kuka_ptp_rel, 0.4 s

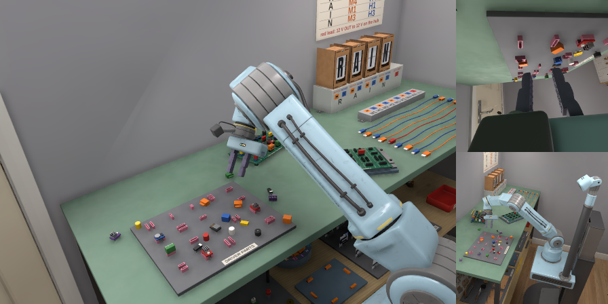R joints -19 47 -48 86 19 115 -7, 590 17 81, -18 56 -81, -95 -30 0, 27. Torso joints 437. Base. Camera -110 469 577, 75 -47 -47, -57 -82 -8

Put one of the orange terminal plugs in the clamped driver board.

PTP_REL {A1 -2.89, A2 3.95, A3 1.07, A4 0.16, A5 9.84, A6 1.42, A7 3.24}
